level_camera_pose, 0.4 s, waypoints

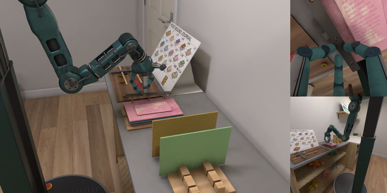R -10 541 1013, 2 100 -3, -73 -1 -68, 19, tips 0 -16 150, 18 10 152, -14 8 151. Base. Camera 630, 0 49 87, 100 0 0
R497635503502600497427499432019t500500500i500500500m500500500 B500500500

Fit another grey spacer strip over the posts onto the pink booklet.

R497636503502600497428499431004i494497497m503498498
